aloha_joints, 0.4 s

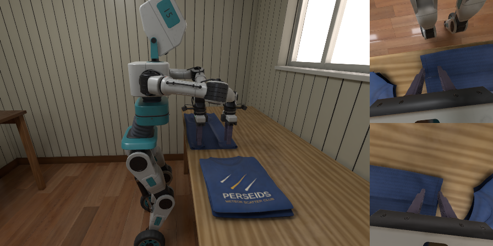R joints 88 36 -103 97 -94 76 65, 470 -165 40, 1 0 -100, -6 -100 0, 42. L joints 92 -18 -107 85 -86 72 -81, 301 -155 41, 0 0 -100, 5 100 0, 42. Torso joints 361. Base. Camera 107 -1091 507, 11 93 -35, 99 -12 0
[1.607, -0.312, -1.875, 1.479, -1.506, 1.265, -1.420, 0.33, 1.541, 0.635, -1.805, 1.695, -1.637, 1.322, 1.133, 0.33, 0.361, 0.000, 0.000, 0.000]

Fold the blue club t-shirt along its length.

[1.523, -0.311, -1.875, 1.461, -1.586, 1.282, -1.424, 0.33, 1.505, 0.634, -1.823, 1.686, -1.669, 1.287, 1.139, 0.33, 0.364, 0.000, 0.000, 0.000]
